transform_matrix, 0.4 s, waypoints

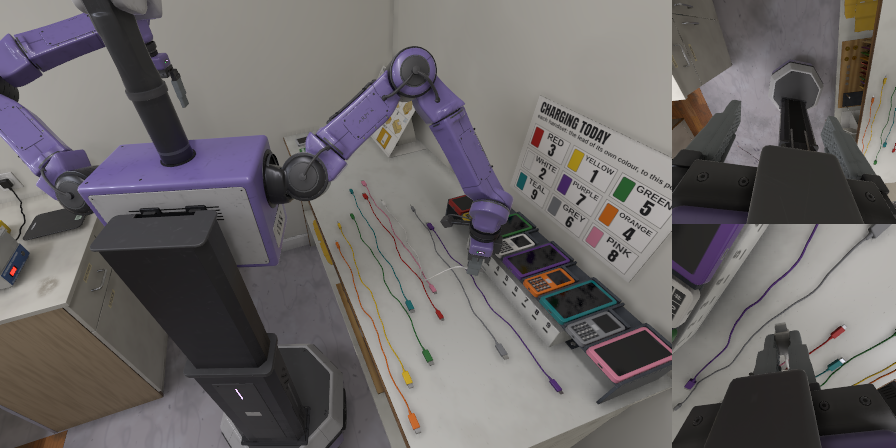R 59 -648 118, -1 0 -100, -95 32 1, 15. L 388 173 488, 0 0 -100, 0 -100 0, 94. Base. Camera -519 -354 828, 73 7 -67, 2 -100 -9
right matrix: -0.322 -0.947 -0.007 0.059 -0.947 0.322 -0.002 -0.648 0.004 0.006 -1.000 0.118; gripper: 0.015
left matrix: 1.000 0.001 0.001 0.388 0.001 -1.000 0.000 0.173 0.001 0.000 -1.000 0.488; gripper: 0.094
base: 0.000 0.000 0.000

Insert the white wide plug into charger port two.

right matrix: 0.098 -0.995 -0.002 0.134 -0.995 -0.098 0.001 -0.662 -0.001 0.002 -1.000 0.110; gripper: 0.000
left matrix: 1.000 0.001 0.001 0.388 0.001 -1.000 -0.001 0.173 0.001 0.001 -1.000 0.488
